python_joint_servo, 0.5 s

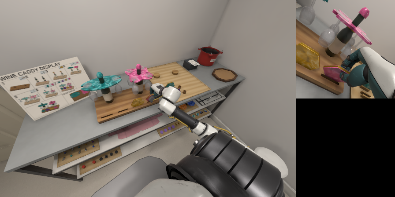R joints -8 44 124 11 -57 40, 470 -380 111, 34 -7 -94, 93 -16 34, 3, tips 15 37 124, 24 55 125, 7 55 125, -10 43 56, -22 41 51. Torso joints 323. Base. Head -35 45. Camera 83 -51 622, 54 -40 -74, -57 -82 3
arm.servo_j([-0.133, 0.773, 2.166, 0.188, -0.998, 0.698])
arm.gripper.move(0.003)
arm.move_thumb(0.015, 0.037, 0.124)
arm.move_index(0.024, 0.055, 0.125)
arm.move_middle(0.007, 0.055, 0.125)
arm.move_ring(-0.010, 0.043, 0.056)
arm.move_little(-0.022, 0.041, 0.051)
torso.move(0.323)
base.move(0.000, 0.000, 0.000)
head.move(-0.608, 0.784)

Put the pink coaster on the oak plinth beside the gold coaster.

arm.servo_j([-0.165, 0.768, 2.176, 0.159, -0.990, 0.711])
arm.gripper.move(0.000)
arm.move_thumb(0.016, 0.053, 0.118)
arm.move_index(0.022, 0.046, 0.122)
arm.move_middle(0.006, 0.046, 0.121)
arm.move_ring(-0.010, 0.044, 0.055)
arm.move_little(-0.021, 0.041, 0.052)
